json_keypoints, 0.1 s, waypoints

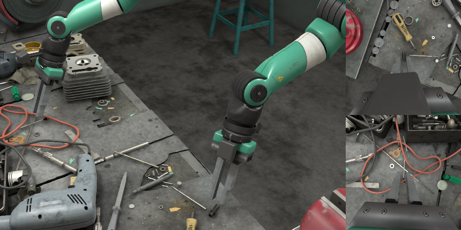R 310 -359 44, 41 -5 -91, -12 -99 0, 14. L 199 179 43, 39 8 -92, 19 -98 0, 16. Base. Camera 714 539 721, -57 -56 -60, -70 71 1
{"right": {"points": [261.4, -352.3, 153.5, 312.5, -341.6, 44.2, 308.3, -375.6, 44.2]}, "left": {"points": [152.9, 170.0, 152.9, 202.5, 161.7, 42.5, 195.7, 196.8, 42.6]}, "base": [0.0, 0.0, 0.000]}

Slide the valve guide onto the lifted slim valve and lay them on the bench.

{"right": {"points": [262.4, -354.6, 127.1, 313.3, -343.7, 17.7, 309.3, -377.1, 17.7]}, "left": {"points": [154.1, 169.2, 127.0, 203.5, 161.3, 16.4, 196.5, 196.4, 16.6]}, "base": [0.3, -0.1, 0.001]}
